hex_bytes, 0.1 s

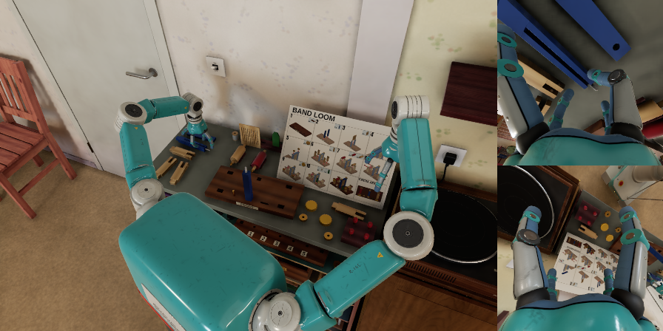R 329 764 680, 0 100 0, -72 0 69, 126, tips 0 -73 123, 72 0 123, 0 72 123, -72 0 123. L -300 1079 1200, -2 100 1, 51 0 86, 34, tips 0 24 123, 94 0 109, 0 -23 123, -62 0 123. Base. Camera 1125, -6 72 69, 100 8 0

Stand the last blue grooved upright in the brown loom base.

8008008008008008000008008008008008008008008008008008008007F97F8867800800800BC2800800800800800800800800800800800800800800800
